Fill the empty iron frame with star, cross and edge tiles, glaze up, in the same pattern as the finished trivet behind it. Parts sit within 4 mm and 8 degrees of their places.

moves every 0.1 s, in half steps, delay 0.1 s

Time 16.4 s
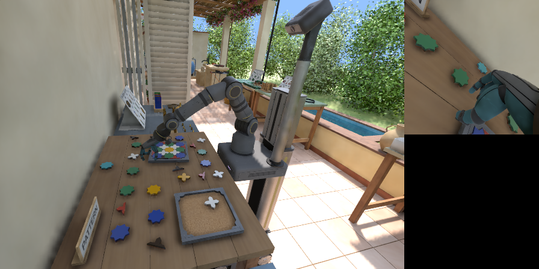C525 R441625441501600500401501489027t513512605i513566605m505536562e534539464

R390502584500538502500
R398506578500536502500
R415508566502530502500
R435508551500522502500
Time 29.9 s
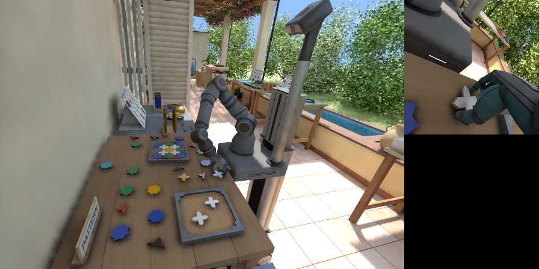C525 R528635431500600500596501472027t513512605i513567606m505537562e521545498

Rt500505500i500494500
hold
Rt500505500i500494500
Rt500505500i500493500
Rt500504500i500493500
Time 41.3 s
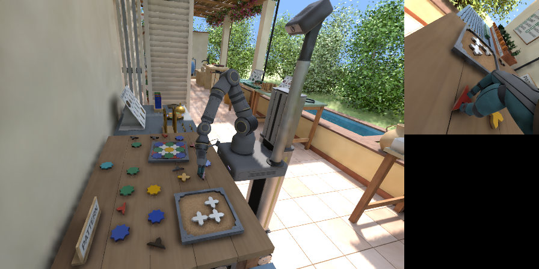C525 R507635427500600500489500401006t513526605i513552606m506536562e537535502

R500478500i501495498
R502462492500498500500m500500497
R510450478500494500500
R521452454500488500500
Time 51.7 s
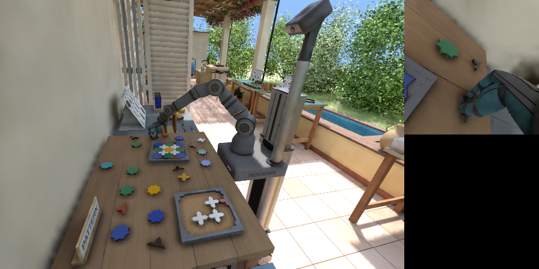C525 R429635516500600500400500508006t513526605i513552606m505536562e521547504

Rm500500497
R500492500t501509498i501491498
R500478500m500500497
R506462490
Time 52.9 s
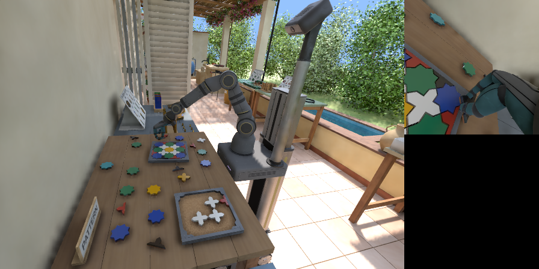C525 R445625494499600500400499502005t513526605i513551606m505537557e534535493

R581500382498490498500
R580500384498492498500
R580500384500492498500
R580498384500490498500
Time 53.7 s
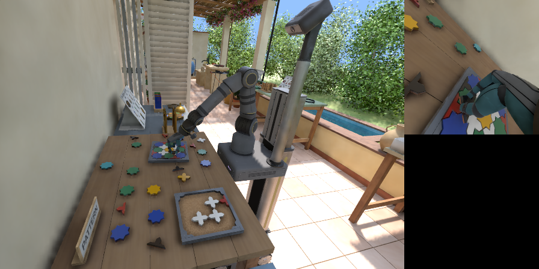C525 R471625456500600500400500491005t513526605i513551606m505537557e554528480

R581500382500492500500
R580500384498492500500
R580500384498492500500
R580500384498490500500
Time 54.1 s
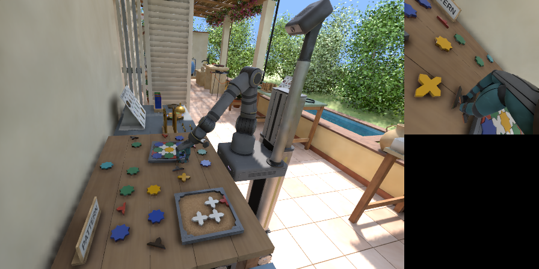C525 R485625436499600500401499487005t513526605i513551606m505537557e558527479

R580500384500490498500
R580500384500490498500
R580500384500490498500
R578504388500490500500
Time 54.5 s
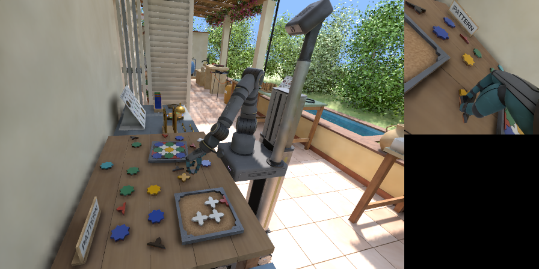C525 R498625417500600501402500481005t513526605i513551606m505537557e559528474

R574510394498492500500
R566516407498492500500e517518440
R554518423
R535514447
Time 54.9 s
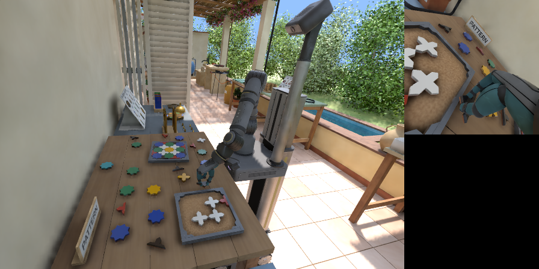C525 R511627399499600500403500477005t513526605i513551606m505537557e561530465

R519508472500496500500
hold
hold
hold
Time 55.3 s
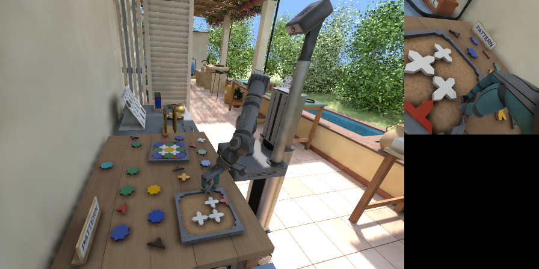C525 R514628394499600500403500475005t513526605i513551606m505537557e563532460

R498498502
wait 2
R496498502
hold
R496498502
hold
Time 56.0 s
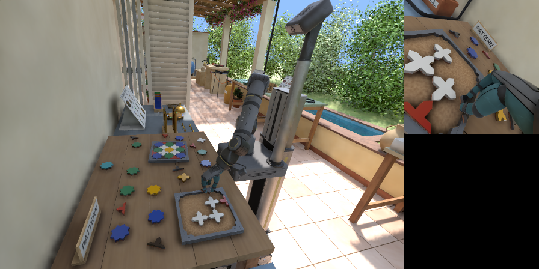C525 R514628394499600500403500475005t513526605i513551606m505537557e563532460

hold
R498502500
R500508500
R500516500
R500520502
R498520502
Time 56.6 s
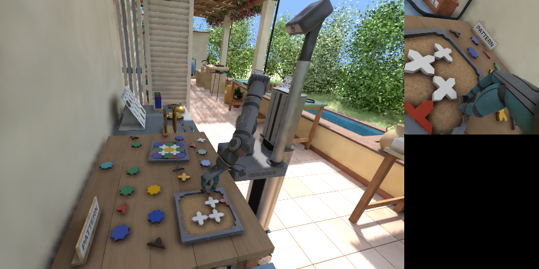C525 R514629394499600500403500475005t513526605i513551606m505537557e563533459

R498518504
hold
hold
hold
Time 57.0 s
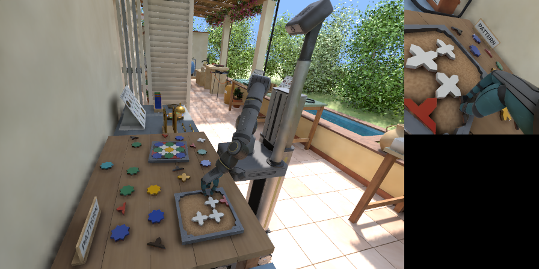C525 R514632394499600500403500475005t513526605i513551606m505537557e563534457

R498500502
hold
hold
hold
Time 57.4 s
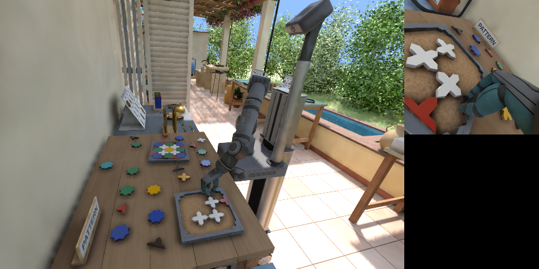C525 R514633394499600500403500475005t513526605i513551606m505537557e563534457

Rt501506498i501494498m500500499
Rt500502500i500498500
Rt500499500i500501500m500500501
Rt500499500i500501500m500500501
Rt500498500i500502500
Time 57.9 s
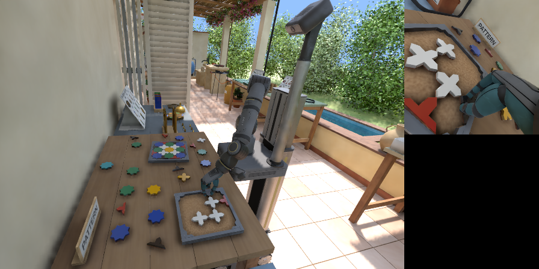C525 R514633394499600500403500475006t513525605i513552607m505537556e563534457

Rt500498500i500502500
Rt500495499i499506499
Rt500491499i500509499m500500502
Rt500493499m500499503
Rt500496500i500504500m500499503
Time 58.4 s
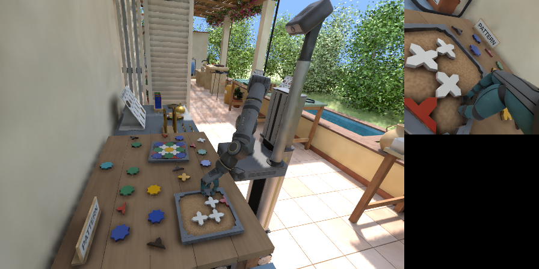C525 R514633394499600500403500475014t513520605i512558606m505537557e563534457

Ri500501500m500500503
Rm500501503
R498496502t500501500
R498484502
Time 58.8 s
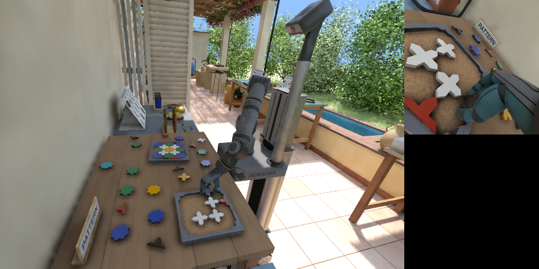C525 R514633394499600500403500475020t512516605i513562606m505536562e563534457

R496472504
R488462516
R475462531500498500500
R457470553500496498500
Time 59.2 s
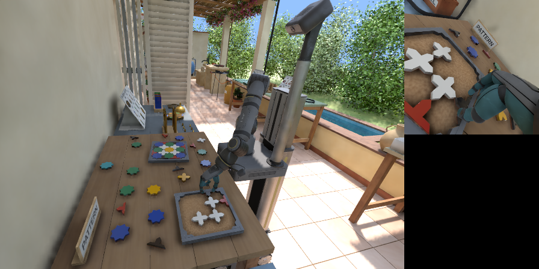C525 R513628395499600500403500475020t512517605i513562606m505537562e563532460

R443480569500494498500
R430488585500494500500
R424492592500492500500
R420496598500492500500
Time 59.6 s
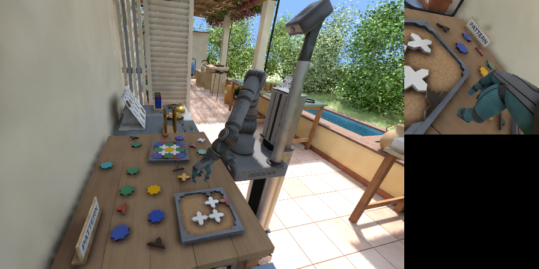C525 R504625406500600500404500472020t512517605i513562606m505537562e561529468

R420498598500492500500
R420500598500492500500
R422500598500492500500
R424502594500492500500
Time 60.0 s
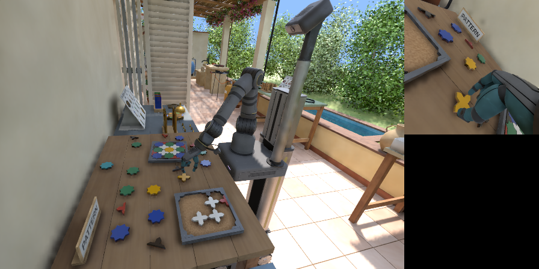C525 R491625422500600500406500467020t512517605i513562606m505537562e558528475

R428506588500492500500
R438508573
R451506557500494502500
R469504535
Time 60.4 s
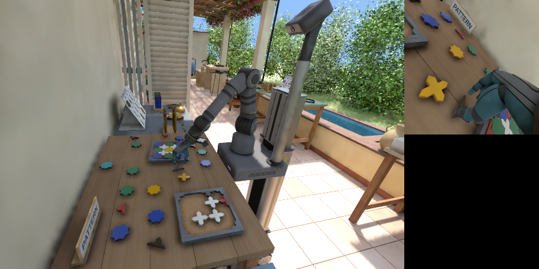C525 R480626436500600500407500463020t512517605i513562606m505537562e555528477

R484502520
hold
hold
hold
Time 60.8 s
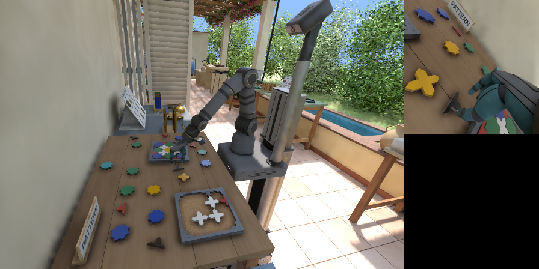C525 R477626439500600500408499462020t512517605i513562606m505537562e553528478

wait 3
R500500500
R502502500
hold
hold
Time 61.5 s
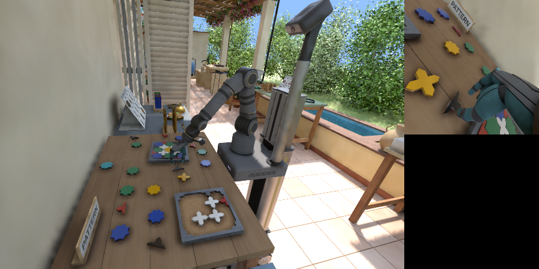C525 R477626439499600500408499462020t512517605i513562606m505537562e553528478

hold
R498512502
R498526502
R498540502
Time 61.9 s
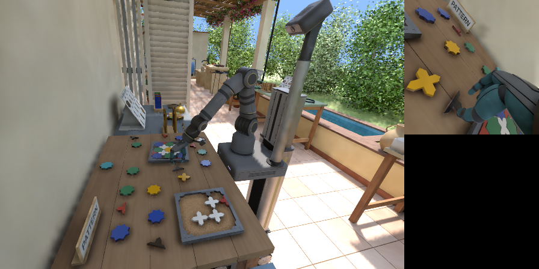C525 R477627439500600500408499462020t512517605i513562606m505537562e553528478

R500542500
R500536500
R500528502
R498516502
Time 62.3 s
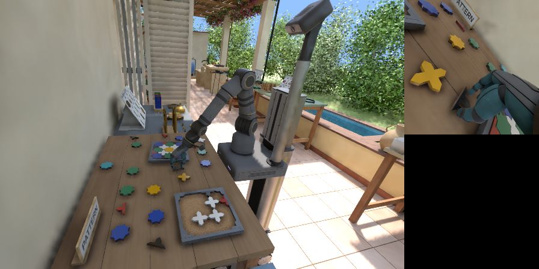C525 R477634439500600500408500462020t512517605i513562606m505537562e550530474

hold
hold
hold
Rt500503500i500496500
Rt500505500i500494500
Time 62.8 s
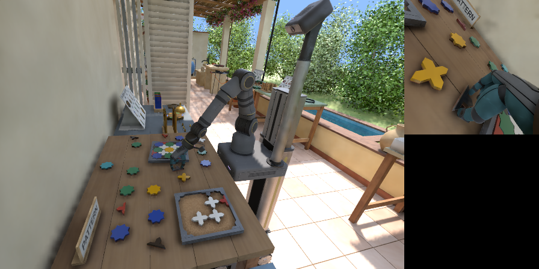C525 R477635439499600500408499462020t513517605i513562606m505537562e549530472

Rt500505500i500494500
Rt500505500i500494500
Rt500505500i500494500
Rt500504500i500494500
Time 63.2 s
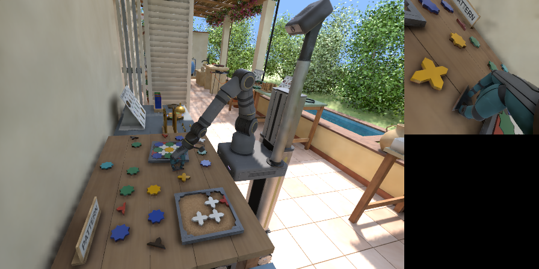C525 R477635439499600500408499462010t513523605i513555606m505537562e549530472

Rt500505500i501494500
Rt500501500i500498500
Rt500505499i501494498m500500499
Rt501506498i501493497m500500497
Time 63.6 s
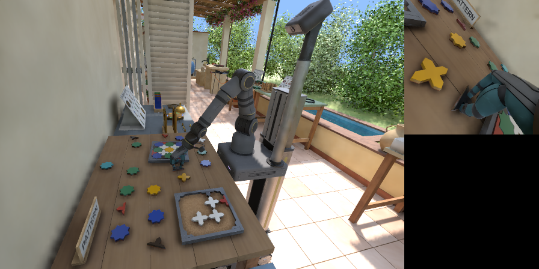C525 R477635439499600500408499462007t513525605i513552606m505537562e549530472

R500498502t500508498i501492498
R500486502m500500497
R500470500m500500497
R508456488500494500500t501507498
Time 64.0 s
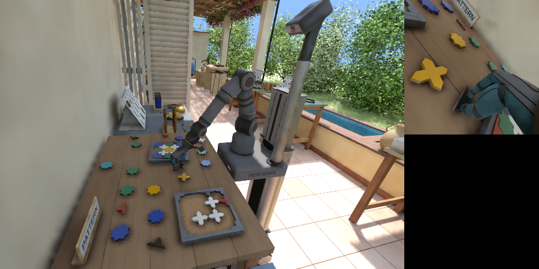C525 R477635439500600500408500462006t512525605i513551606m505537559e549530473

R519448476500486500500
R531454459500476500500m500500498
R543466447500466500500
R553480433500460500500
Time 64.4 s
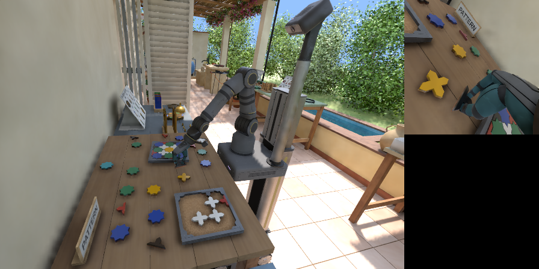C525 R480627435499600500411499454006t513525605i513551606m505537557e553528478

R560488427500456498500
R562494421500454498500
R562496421500452498500
R562500421500452500500
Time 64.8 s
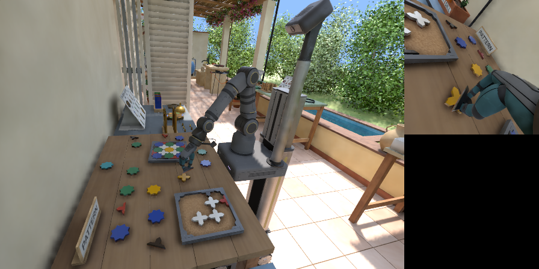C525 R490625423500600500425500434006t513525605i513551606m506537556e555528480

R562500421498452500500
R562500421498452500500
R560498421498452500500
R560498421500452500500
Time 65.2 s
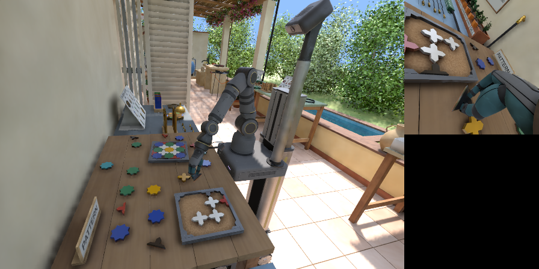C525 R501625410499600500446500416006t513525605i513551606m506537556e553528480

R562498421500452498500
R562498421500454498500
R562500423500454498500
R560500423498454500500
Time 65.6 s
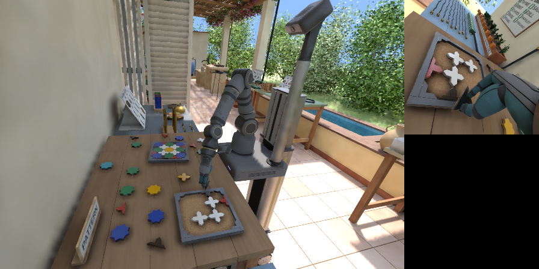C525 R511625397500600501470500404006t513525605i513551606m506537556e548529477

R560500423498454500500
R560500423498454500500
R562502425500454500500
R560508427500454500500
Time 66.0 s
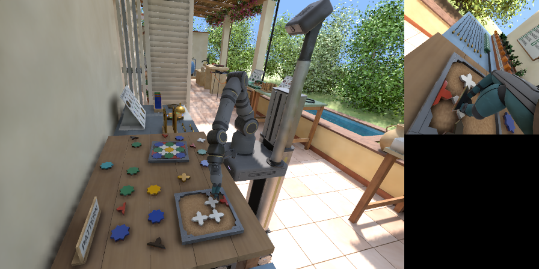C525 R521625385500600500497500400006t513525605i513551606m506537556e542533472

R555514433500458500500
R545516443498464498500
R535514457498472498500
R521510474
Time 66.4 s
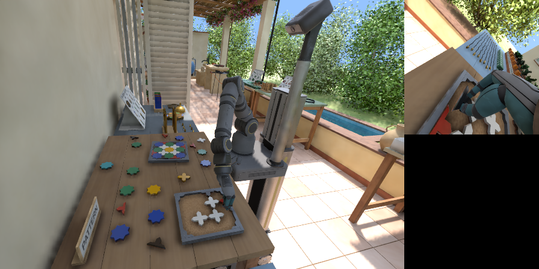C525 R530627374500600501520501402006t513525605i513551606m506537556e537538464

R510504488500492500500
hold
hold
R498498502
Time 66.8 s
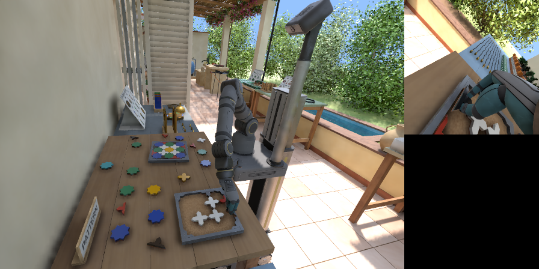C525 R532628371500600500525500403006t513525605i513551606m506537556e535540461

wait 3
R498496502
hold
hold
R498498502
hold
hold
R498504502
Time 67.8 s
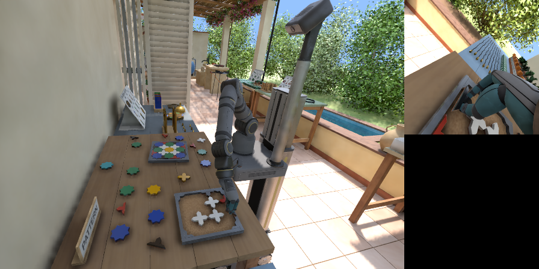C525 R532628371500600500525500403006t513525605i513551606m506537556e535540461

R498508500500498500500
R498516500
R498520502
R500522502
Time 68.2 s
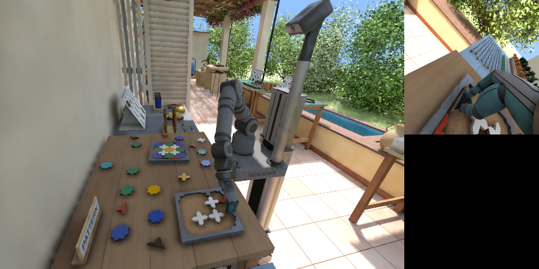C525 R532630371500600500526500403006t513525605i513551606m506537556e534541461

R502518504
R502510502
R500504502
hold
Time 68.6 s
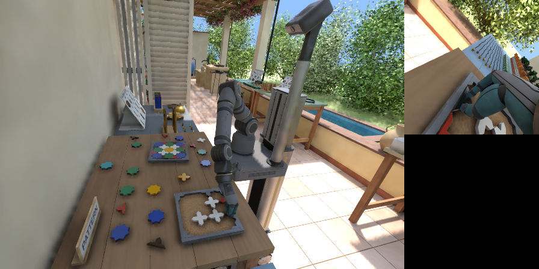C525 R532633371500600500526500403006t513525605i513551606m506537556e533542460

hold
hold
Rt501503499i501496499
Rt501500500i500499500
Rt500499500i500501500
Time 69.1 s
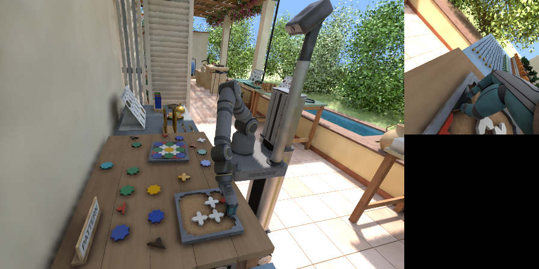C525 R532633371500600500526500403006t513525605i513551606m506537556e533542460

Rt500499500i500502500
Rt500498500i500503500
Rt500497500
Rt500492500i500509499m500500502
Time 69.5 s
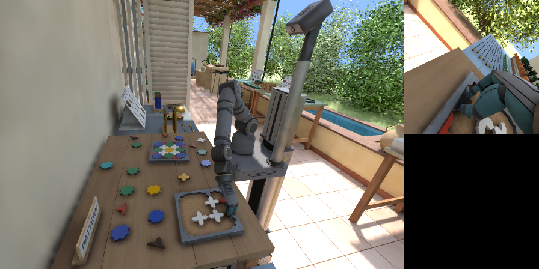C525 R532633371500600500526500403009t513523605i513553606m506537556e533542460

Ri500509499m500499504
Rt500496500m500500504
Ri500503500m500500504
hold
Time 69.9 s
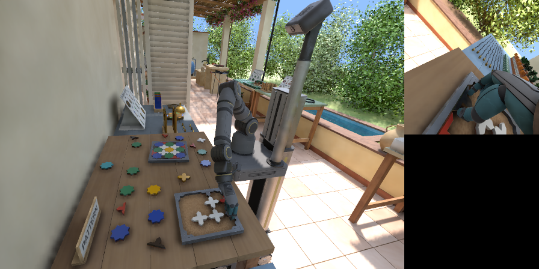C525 R532633371500600500526500403020t513516605i513561605m506536559e533542460

Rm500500502
R500492502
R500478502
R492466510498502500500
R477460524498508500500
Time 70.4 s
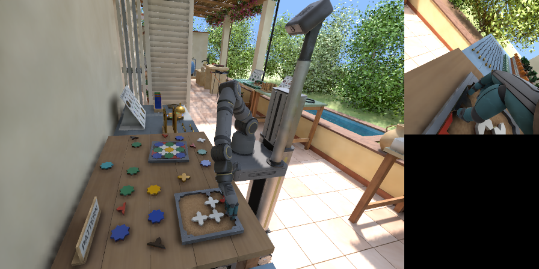C525 R532632371500600501526501403020t513516605i513562606m506537562e533542460

R457464545498516500500
R439472567500526500500
R420482582500534500500
R410490594500538500500
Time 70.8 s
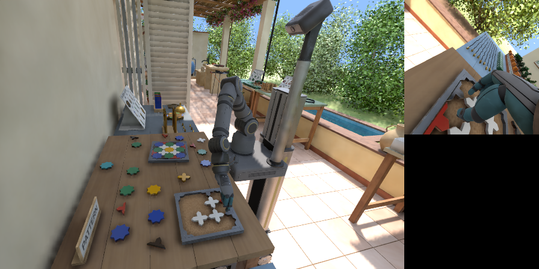C525 R527626377500600499519499402020t513516605i513562606m506537562e535538467

R404494600498540500500
R402498604498540500500
R404498606498540500500
R404500606500542500500
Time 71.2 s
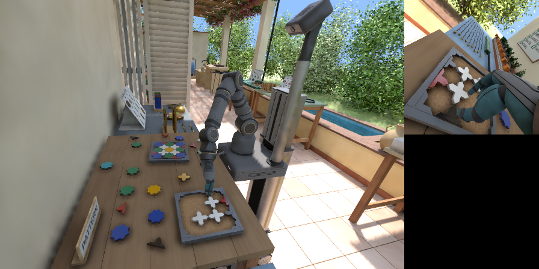C525 R511625392500600498496498400020t513516605i513562606m506537562e537534477

R404500604500542500500
R402500604500542500500
R402500604500540500500
R402500604500540500500
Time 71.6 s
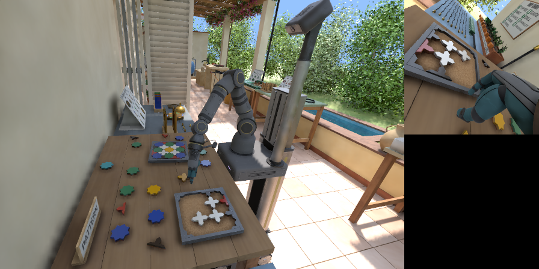C525 R495625409499600498473498404020t513516605i513562606m506537562e539532485

R404500604500542500500
R402500604500542502500
R402500604498542502500
R402498604498542502500
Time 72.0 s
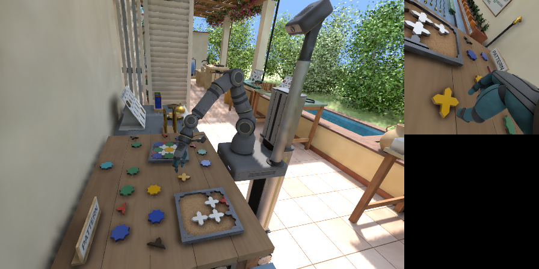C525 R479625426499600498451497413020t513516605i513562606m506537562e540532490

R404500604498542500500
R404500604500542500500
R404500604500540502500
R402500604500540502500
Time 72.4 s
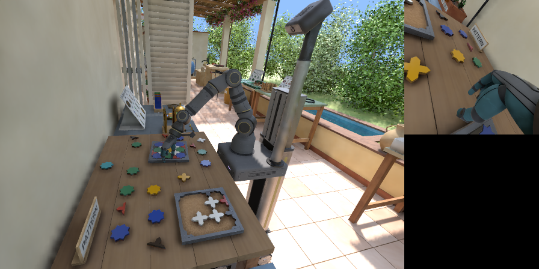C525 R463625443498600497432496427020t513516605i513562606m506537562e537533494

R402500604500542502500
R404500602500542502500
R404498602500542502500
R404498602500542502500
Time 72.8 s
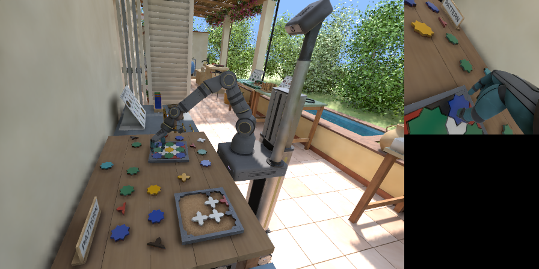C525 R447625460497600497417496445020t513516605i513562606m506537562e532536495

R404500602500542502500
R404500602500542502500
R404500602502542502500
R402500602502542504500
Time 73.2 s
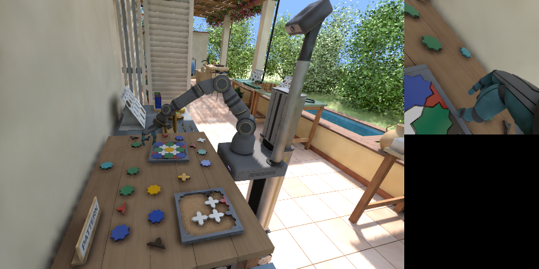C525 R431625477496600497406495466020t513516605i513562606m506537562e525541495

R402500602502542504500
R402500602500540504500
R406502600500540502500
R410504596500538502500
